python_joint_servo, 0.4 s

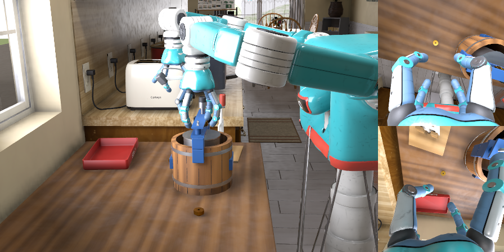R joints 93 54 -68 84 100 -99 1, 517 -227 255, 0 0 -100, 65 76 0, 43, tips 0 -28 123, 96 0 108, 0 28 123, -96 0 109. L joints 96 49 -71 99 -77 95 37, 448 138 244, 1 0 -100, 83 -56 1, 68, tips 0 41 123, 41 0 123, 0 -41 123, -41 0 123. Torso joints 438. Base. Camera 455 1204 534, 1 -96 -28, -100 -1 -3
right.servo_j([1.615, 0.944, -1.195, 1.463, 1.747, -1.729, 0.020])
right.gripper.move(0.043)
right.move_thumb(0.000, -0.028, 0.123)
right.move_index(0.096, 0.000, 0.108)
right.move_middle(0.000, 0.028, 0.123)
right.move_ring(-0.096, 0.000, 0.109)
left.servo_j([1.678, 0.853, -1.232, 1.725, -1.340, 1.652, 0.647])
left.gripper.move(0.068)
left.move_thumb(0.000, 0.041, 0.123)
left.move_index(0.041, 0.000, 0.123)
left.move_middle(0.000, -0.041, 0.123)
left.move_ring(-0.041, 0.000, 0.123)
torso.move(0.438)
base.move(0.000, 0.000, 0.000)

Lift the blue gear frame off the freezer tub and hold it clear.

right.servo_j([1.609, 1.153, -1.192, 1.700, 1.823, -1.727, 0.251])
right.move_middle(0.000, 0.027, 0.123)
right.move_ring(-0.096, 0.000, 0.108)
left.servo_j([1.760, 0.602, -1.226, 1.547, -1.338, 1.671, 0.548])
left.move_index(0.040, 0.000, 0.123)
torso.move(0.436)
